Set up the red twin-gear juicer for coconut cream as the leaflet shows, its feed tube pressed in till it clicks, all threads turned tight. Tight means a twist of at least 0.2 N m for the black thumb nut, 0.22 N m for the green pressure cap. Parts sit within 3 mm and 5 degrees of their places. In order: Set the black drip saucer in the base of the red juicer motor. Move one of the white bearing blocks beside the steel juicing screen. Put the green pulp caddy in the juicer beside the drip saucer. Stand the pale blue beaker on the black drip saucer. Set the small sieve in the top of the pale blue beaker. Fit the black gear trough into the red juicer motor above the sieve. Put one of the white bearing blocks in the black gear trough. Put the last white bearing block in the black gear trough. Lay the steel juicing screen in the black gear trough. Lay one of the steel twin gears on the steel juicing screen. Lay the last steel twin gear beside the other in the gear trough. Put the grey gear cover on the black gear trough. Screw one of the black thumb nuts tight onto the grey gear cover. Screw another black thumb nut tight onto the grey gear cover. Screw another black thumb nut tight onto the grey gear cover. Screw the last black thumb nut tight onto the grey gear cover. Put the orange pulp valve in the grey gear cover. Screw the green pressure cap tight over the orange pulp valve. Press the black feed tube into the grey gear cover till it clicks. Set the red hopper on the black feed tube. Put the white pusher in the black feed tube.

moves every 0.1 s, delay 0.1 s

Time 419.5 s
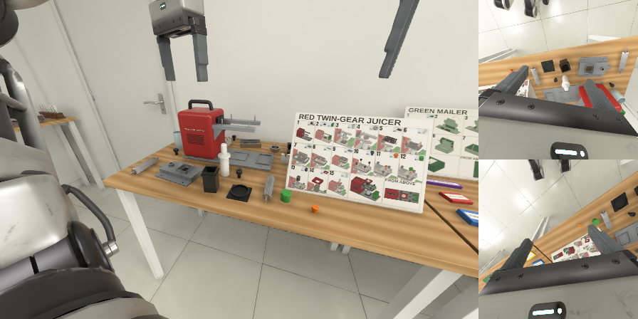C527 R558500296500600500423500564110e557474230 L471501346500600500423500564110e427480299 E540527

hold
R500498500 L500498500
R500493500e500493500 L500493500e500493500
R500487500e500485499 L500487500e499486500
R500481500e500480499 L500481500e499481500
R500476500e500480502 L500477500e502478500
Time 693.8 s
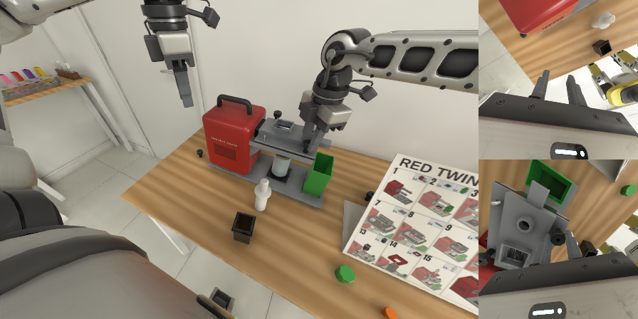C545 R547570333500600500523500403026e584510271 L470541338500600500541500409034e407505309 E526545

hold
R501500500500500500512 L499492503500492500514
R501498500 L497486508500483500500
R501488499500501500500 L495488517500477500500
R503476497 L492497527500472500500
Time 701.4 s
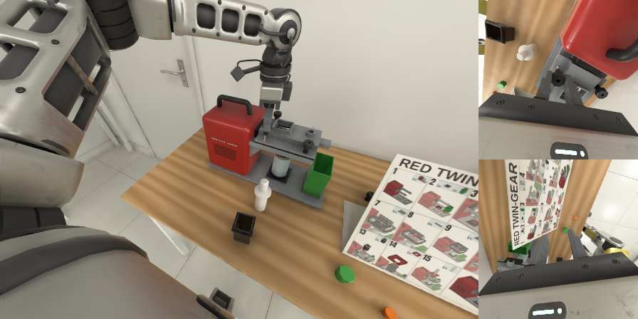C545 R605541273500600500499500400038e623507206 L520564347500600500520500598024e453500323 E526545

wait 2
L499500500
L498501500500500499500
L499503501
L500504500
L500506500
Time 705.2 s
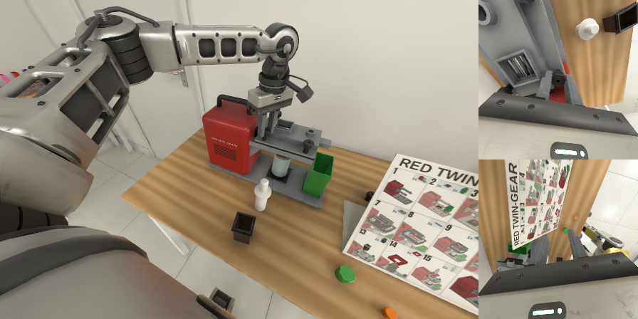C545 R605541273500600500499500400038e623507206 L520569347500600501403500474024e450515328 E526545

L500500500500553500500
L500500500500553500500
L500500500500553500500
L500500500500553500500
L500500500500549500511
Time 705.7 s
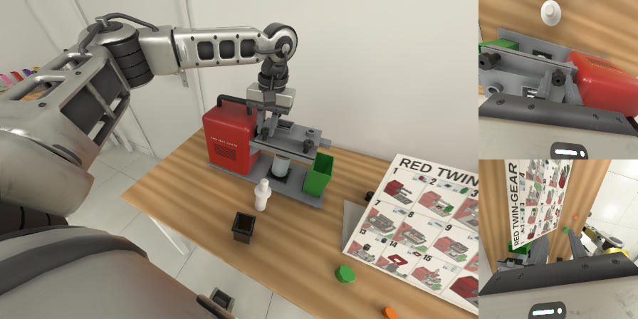C545 R605541273500600500499500400038e623507206 L520569347500600501419500559024e450517328 E526545

L500500500500531500500
L500500500500512500500
hold
L500500500500496500500
L500500500500477500500e500495499
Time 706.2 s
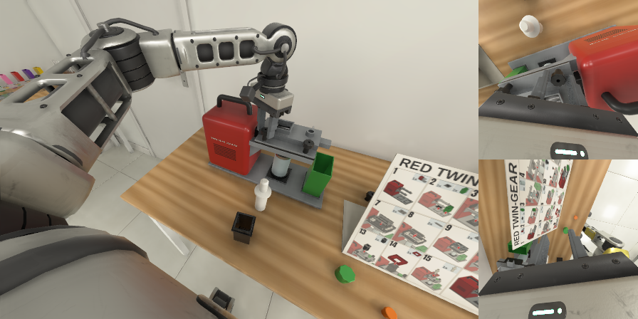C545 R605541273500600500499500400038e623507206 L520569347501600501446500584035e450518329 E526545

L500500500500457500500
L500500500500447500500
L500500500500446500500
L501500500500446500500
L501500500500446500500e501495499
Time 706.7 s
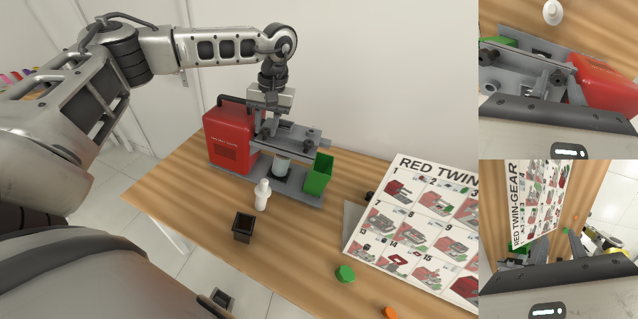C545 R605540273500600500499500400038e623507206 L520569347500600501400500508035e450516328 E526545

L500500500500445499500
L500500500500445499500
L500500500499446500500
L500500501499446500500e501492498
L500500501500446500500
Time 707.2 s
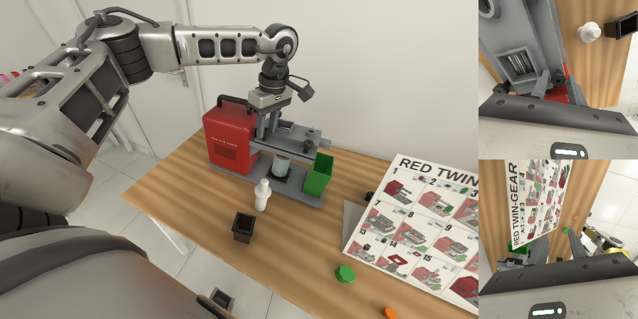C545 R605541273500600500499500400038e623507206 L520570347499600500441500419035e451513328 E526545

L500499500501446500500
L500500500500445500500
L500500500500445500500
L500500500500446500500
L500500500500446500500
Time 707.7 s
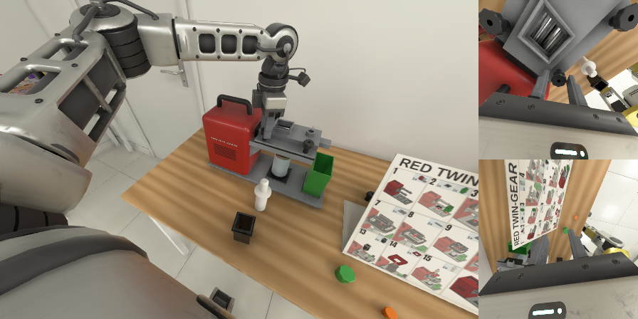C545 R605541273500600500499500400038e623507206 L520569347499600500537500407035e451511327 E526545

L500500500500446500500
L500500500500446500500e500490497
L500500500500446500500
L500500500500446500500
L500500500500445500500
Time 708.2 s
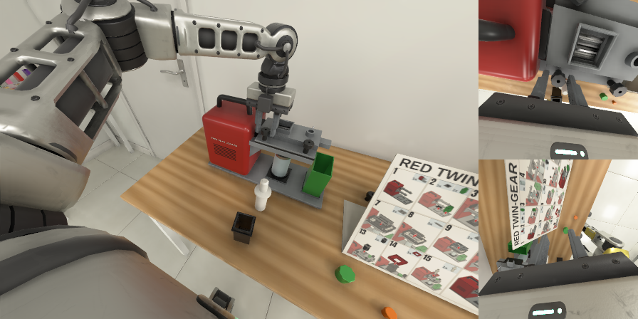C545 R605541273500600500499500400038e623507206 L520569348500600499598500482035e451507326 E526545

L500500500500445500500
L500499499500446500500
L500500499500446501500
L500500500500446501500
L500500501500446500500
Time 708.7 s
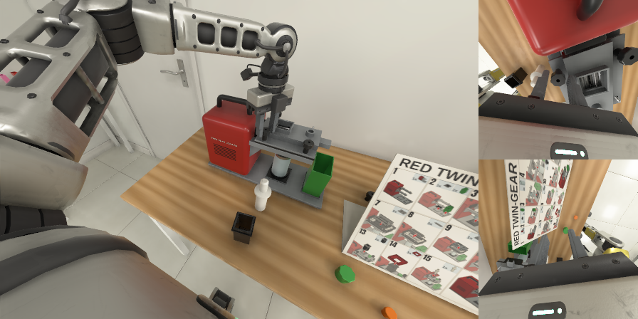C545 R605541273500600500499500400038e623507206 L520569347500600500567501574035e452504325 E526545

L500500500500446500500e502489496
L500500499500449500500
L500499500500468500500
L499500500500488500500
hold
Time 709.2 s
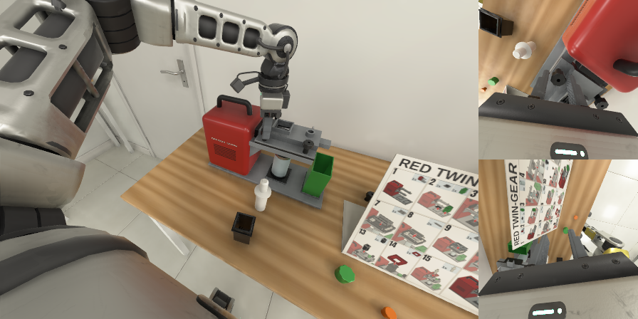C545 R605541273500600500499500400038e623507206 L520570347500600500505500600035e453501324 E526545

hold
L500500500500501500465
hold
hold
hold
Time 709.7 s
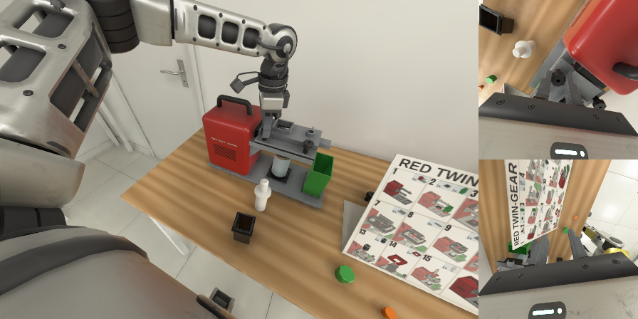C545 R605541273500600500499500400038e624507206 L520570347500600500505500600025e453501324 E526545

L500500501500503500500
L500500501500522500500
L500500501500543500500
L500500500500552500500
L500500500500554500500
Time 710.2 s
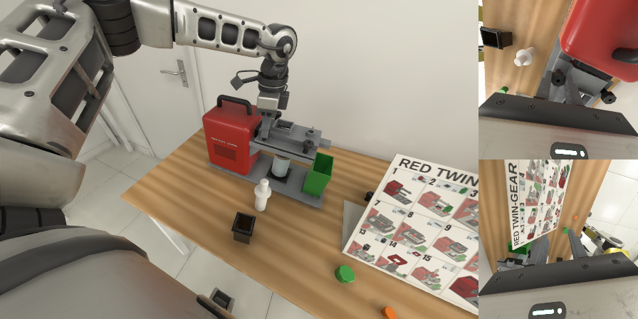C545 R605541273500600500499500400038e623507206 L520570347500600500545500589025e452503325 E526545

L500500500500555500500
L500500500500555500500
L500500500500554500500
L500500500500554500500e499504501
L500500500500554500500
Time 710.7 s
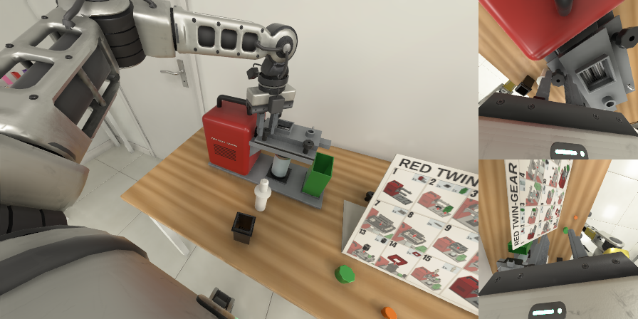C545 R605541273500600500499500400038e623507206 L520570347500600500600500509025e451507326 E526545

L500500500500554500500
L500500500500555500500
L500500500500555500500
L500500500500554500500
L500500500500554500500
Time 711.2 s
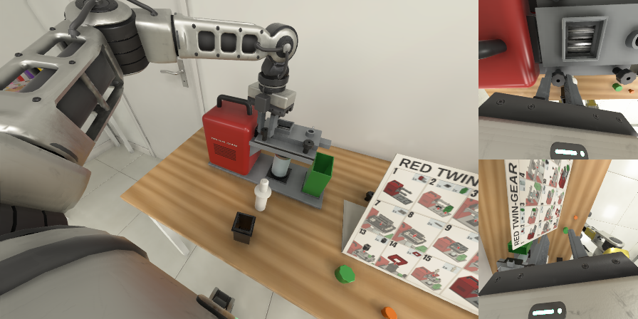C545 R605541273500600500499500400038e623507206 L520570347500600500560500420025e451511327 E526545

L500500500500554500500e499501500
L500500501500554500500
L500500501500555500500
L500500501500555500500
L500500501500554500500
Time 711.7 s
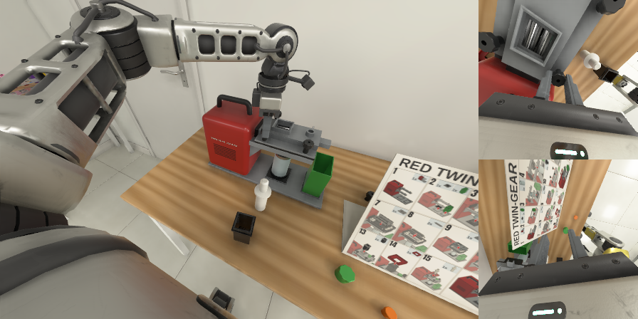C545 R605541273500600500499500400038e623507206 L520570347500600500464500407025e451513328 E526545

L500500501500554500500
L500500501500554500500
L500500501500554500500
L500500501500554500500e499501500
L500500501500555500500
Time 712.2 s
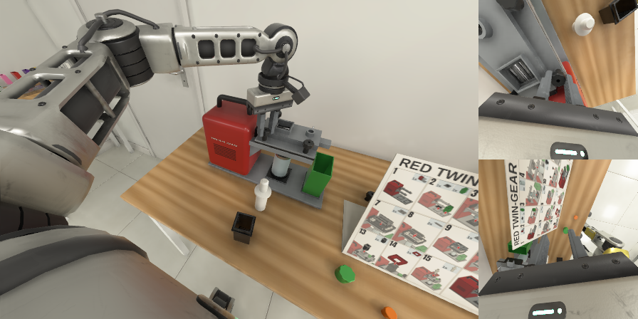C545 R605541273500600500499500400038e623507206 L520570347500600500402500480025e450515328 E526545

L500500501500555500500
L500500501500554500500
L500500501500554500500
L500500501500551500510
L500500501500532500500
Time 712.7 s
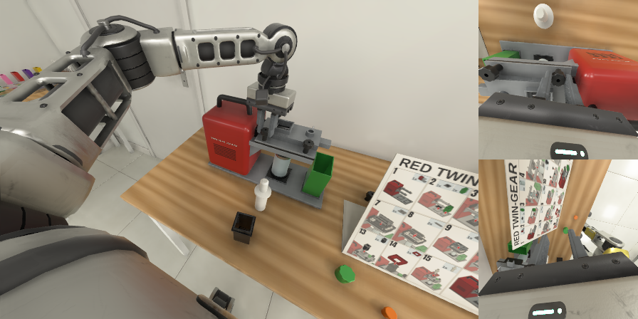C545 R605541273500600500499500400038e623507206 L520570348500600500438500578035e450518329 E526545

L500500500500508500500
L500500499500479500500e499495499
L500500499500457500500
L501500500500448500500
L501501500500446500500
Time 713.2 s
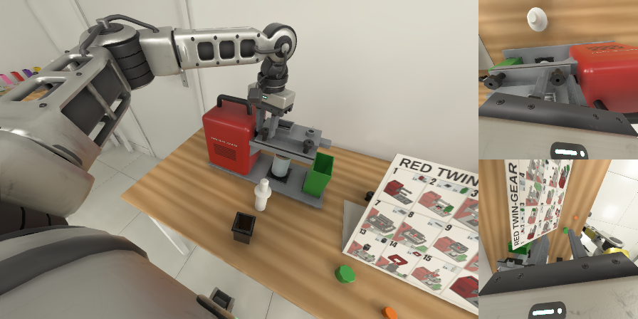C545 R605541273500600500499500400038e623507206 L520570347500600500411500546035e450517328 E526545

L500500500500446500500
L500499500500446500500
L500500500500445500500e501494499
L500500500500445500500
L500500500500446500500
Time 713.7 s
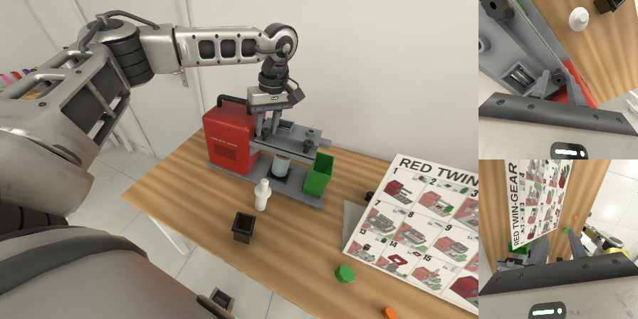C545 R605541273500600500499500400038e623507206 L520570347500600500409500458035e451514328 E526545

L500500500500446500500
L500500500500445499500
L500500500500445499500e498492498
L499500500500446500500
L500500500500446500500
